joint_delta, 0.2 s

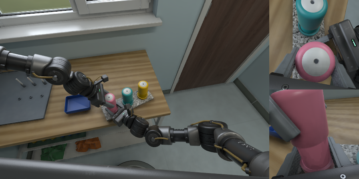R joints 36 9 -101 86 33 -20 -140, 460 156 49, 60 77 -22, 79 -61 0, 51. L joints 90 41 -123 119 -28 -14 84, 460 151 112, 17 -49 -86, -95 -33 0, 57. Torso joints 785. Base. Camera 122 4 691, 58 4 -81, 6 -100 0

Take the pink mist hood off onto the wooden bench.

R498499499497502502499490 L535507508523475513530490 B500500500
